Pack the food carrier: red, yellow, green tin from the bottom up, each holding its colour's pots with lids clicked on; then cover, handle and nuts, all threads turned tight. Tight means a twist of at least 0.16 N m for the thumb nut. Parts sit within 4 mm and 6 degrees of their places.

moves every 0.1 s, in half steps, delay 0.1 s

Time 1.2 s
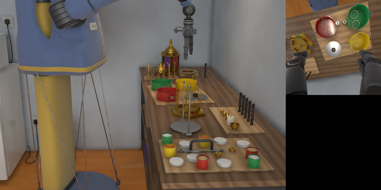C517 R571599793499600500522500598152t500408677i515590678m485590678e528475696

B520525513
B511514507
hold
hold
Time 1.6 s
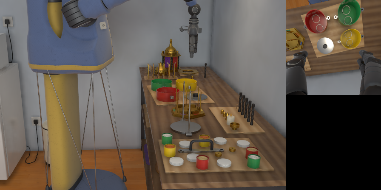C517 R579599807499600499519501598152t500408677i515590678m485590678e541475710

hold
hold
hold
hold
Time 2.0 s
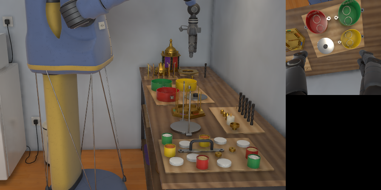C517 R578598806499600500519500598152t500408677i515590678m485590678e542475710

hold
hold
R493498479499502498500
R490500455499506498500
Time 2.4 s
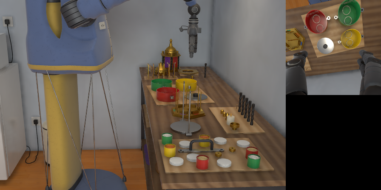C517 R578599804500600500519500598152t500408677i515590678m485590678e541475708

R484500423502508499500
R480498402500510500500e484498402
R478498390500512500500e477496398
R476498390500514500500e473498400
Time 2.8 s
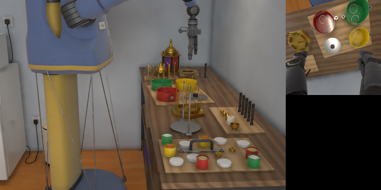C517 R575599788500600500525500597152t500408677i515590678m485590678e539475695

R477500392498512501500e470502398
R479500391498512501500e467502401
R479500391498512501500e463504403
R478500390499512503500e459504402
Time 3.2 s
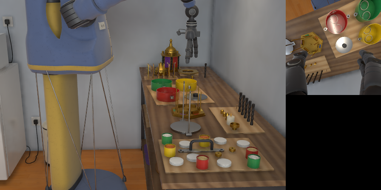C517 R570599762501600500535499594152t500408677i515590678m485590678e530474667

R478500390499512503500e455506403
R477500392498514501500e451508404
R477498392498514501500e446508406
R479500391498512501500e442508409
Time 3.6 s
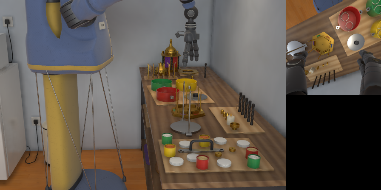C517 R566600741500600501543499590152t500408677i515590678m485590678e522475652

R479500391498512501500e438510410
R479498391498512501500e436512415
R476500390498512501500e430512415
R479500391498512501500e429516420
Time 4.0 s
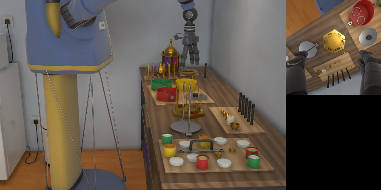C517 R561600717500600501550499586152t500408677i515590678m485590678e509476633

R479500391498512501500e428518424
R479498391498512501500e425520427
R477498392498514501500e424520431
R477498392498514501500e423524434
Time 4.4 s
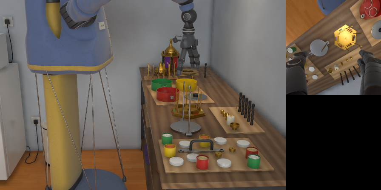C517 R557601693500600501558499582152t500408677i515590678m485590678e493480616

R479498393498512501500e425526440
R480500395498512501500e424526444
R480500408498510501500e434522456
R483500426497508499500e445520465
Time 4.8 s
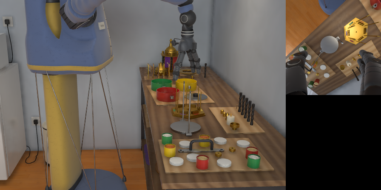C517 R552601671500600501565499576152t500408677i515590678m485590678e476484603

R490506453497506499500e468518479
R495514478e488514489
R499510496
R499502503
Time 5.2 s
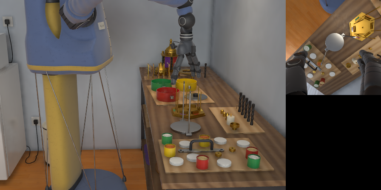C517 R551604661500600500568500574152t500408677i515590678m485590678e468488598

hold
hold
hold
hold
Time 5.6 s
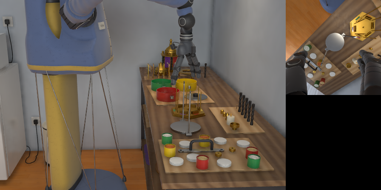C517 R550604661500600500568500574152t500408677i515590678m485590678e468488598

R497496505
R498494507
hold
hold
hold
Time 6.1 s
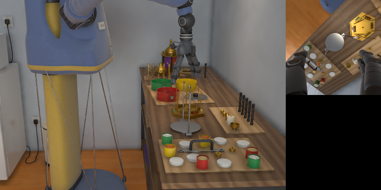C517 R550603662500600500568500574152t500408677i515590678m485590678e468487598

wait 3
R496500526
R493506557500498500500
R489510587500496500500
R487512607500496500500e559490536
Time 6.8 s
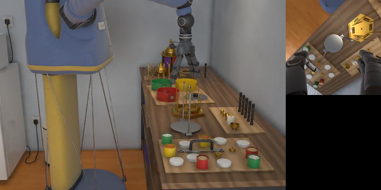C517 R550604667500600500567500574152t500408677i515590678m485590678e471487600

R486512615500496500500e568486544
R484512618500496500500e571490547
R484512618502496499500e572496551
R484514616503496501500e574500555
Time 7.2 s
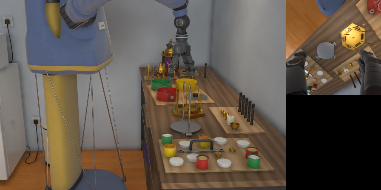C517 R548607690500600499565501576152t500408677i515590678m485590678e486484610

R486514615503494501500e575500560
R486516615502494499500e578504568
R486514617502496499500e576506570
R484514618502496499500e574506575
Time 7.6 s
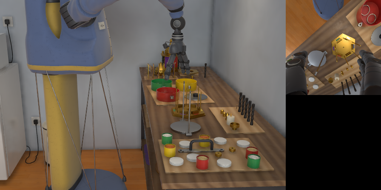C517 R545611714500600499562501578152t500408677i515590678m485590678e504482624

R486514615502496499500e571506580
R485512614502494499500e569508585
R484512616e568510590
R484514616502496499500e565516593
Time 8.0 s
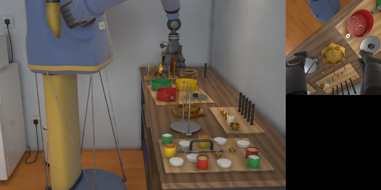C517 R542614738500600499560500580152t500408677i515590678m485590678e520482644

R486514615502496499500e560516597
R486516615501494502500e556516600
R486518615e553518603
R486528609502496499500e547528598
